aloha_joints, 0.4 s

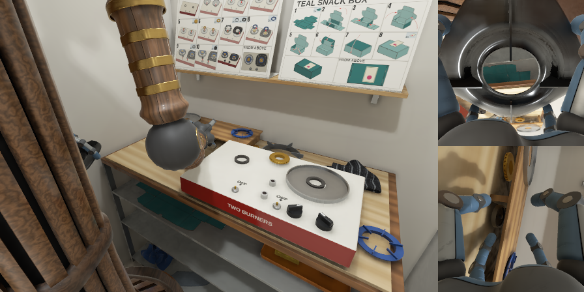R joints -41 -20 31 87 7 0 49, 642 -256 888, 93 13 -34, 33 -67 67, 105, tips 0 -62 179, 62 0 179, 0 63 178, -63 0 179. L joints -5 -49 -6 138 0 -81 -71, 219 166 947, 14 -10 -98, -17 98 -12, 195, tips 0 126 167, 127 0 167, 0 -127 167, -127 0 167. Torso joints 616. Base. Camera -374 -473 1362, 88 11 -47, 12 -99 -1
[-0.086, -0.851, -0.110, 2.416, -0.004, -1.411, -1.239, 1.00, 0.000, 0.126, 0.167, 0.127, 0.000, 0.167, 0.000, -0.127, 0.167, -0.127, 0.000, 0.167, -0.710, -0.344, 0.541, 1.522, 0.121, -0.001, 0.847, 0.54, 0.000, -0.062, 0.179, 0.062, 0.000, 0.179, 0.000, 0.063, 0.178, -0.063, 0.000, 0.179, 0.616, 0.000, 0.000, 0.000]

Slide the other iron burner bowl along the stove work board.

[-0.086, -0.851, -0.110, 2.418, -0.004, -1.412, -1.239, 1.00, -0.005, 0.084, 0.178, 0.061, 0.000, 0.180, 0.001, -0.061, 0.179, -0.065, -0.001, 0.179, -0.827, -0.303, 0.654, 1.409, 0.113, 0.100, 0.867, 0.54, 0.000, -0.063, 0.179, 0.063, 0.000, 0.179, 0.000, 0.063, 0.178, -0.063, 0.000, 0.179, 0.616, 0.000, 0.000, 0.000]
